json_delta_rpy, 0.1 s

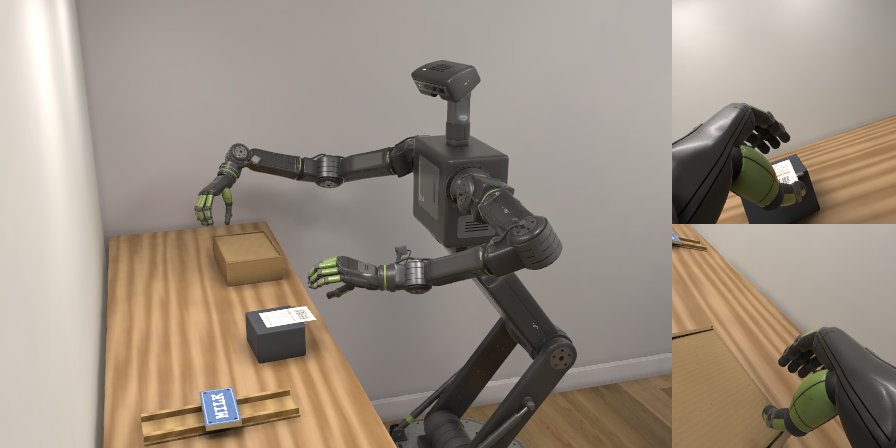R 653 -246 132, 3 36 -93, 78 57 25, 50, tips 15 14 124, 21 79 125, 3 79 126, -12 79 122, -27 81 109. L 451 275 125, 71 -38 -59, -66 -7 -75, 50, tips 15 -14 124, 21 -79 126, 4 -79 125, -12 -79 122, -27 -82 109. Base. Camera 766 1898 840, -20 -93 -32, -98 22 -2

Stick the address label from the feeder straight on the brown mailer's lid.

{"right": {"grip": 0.53}, "left": {"position": {"x": -3.2, "y": 8.6, "z": -0.1}, "rotation": {"roll": 0.1, "pitch": 0.2, "yaw": 0.3}}}
